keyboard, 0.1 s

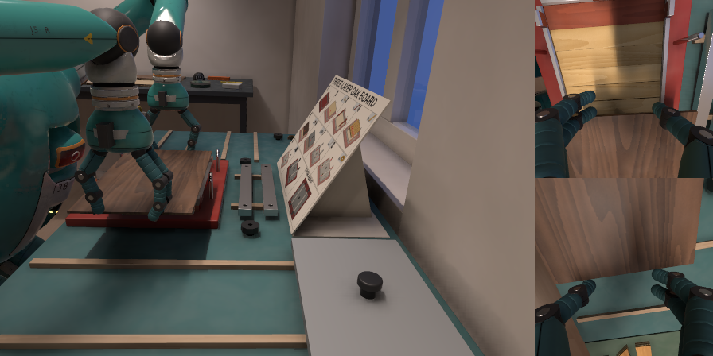R -199 245 491, 1 100 -3, 100 -1 -8, 72, tips 0 -46 146, 12 44 146, -12 44 147. L -213 248 813, 0 100 1, 100 0 -8, 72, tips 0 46 145, 12 -44 147, -12 -43 146. Base. Camera 1178, 1 36 93, 100 -4 0

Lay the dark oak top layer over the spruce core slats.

R> a6 f2 w21 L> a7 f4 w22
